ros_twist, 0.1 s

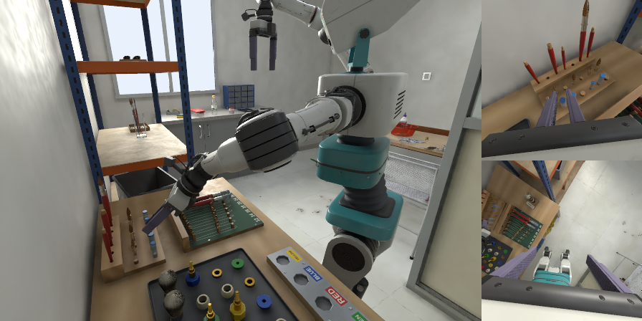R 440 -28 1338, 0 0 -100, 0 -100 0, 128. L 442 570 898, 54 46 -71, 65 -76 0, 23. Base. Camera -148 869 1316, 59 -73 -34, -78 -62 -2

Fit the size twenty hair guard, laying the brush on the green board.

right_twist: {linear: {x: 0.000, y: 0.000, z: 0.000}, angular: {x: 0.00, y: 0.00, z: 0.00}}
right_gripper: {position: 0.128}
left_twist: {linear: {x: 0.001, y: 0.001, z: -0.099}, angular: {x: 0.00, y: 0.00, z: 0.00}}
left_gripper: {position: 0.023}
cmd_vel: {linear: {x: 0.000, y: 0.000}, angular: {z: 0.00}}
